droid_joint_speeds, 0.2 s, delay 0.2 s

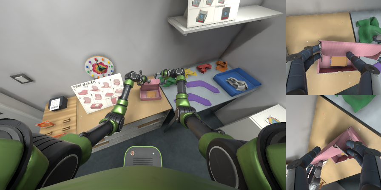R joints 6 34 63 63 -70 110, 749 -145 980, 22 40 -89, -50 -73 -46, 66, tips 0 -42 146, 12 40 147, -12 42 147. L joints -13 27 76 44 -68 94, 716 -5 974, 43 -15 -89, 4 -98 18, 65, tips 0 42 146, 12 -41 147, -12 -40 147. Torso joints 693. Base. Camera 106 0 1686, 55 1 -83, 1 -100 0

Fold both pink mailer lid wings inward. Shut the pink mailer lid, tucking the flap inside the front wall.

[-0.13, 0.16, -0.16, -0.38, -0.16, 0.03, 0.50, 0.000, 0.000, 0.000, 0.000, 0.000, 0.000, 0.000, 0.000, 0.000, 0.00, 0.00, 0.00, 0.00, 0.00, 0.00, 0.60, 0.000, 0.000, 0.000, 0.000, 0.000, 0.000, 0.000, 0.000, 0.000, 0.000, 0.000, 0.000, 0.00]
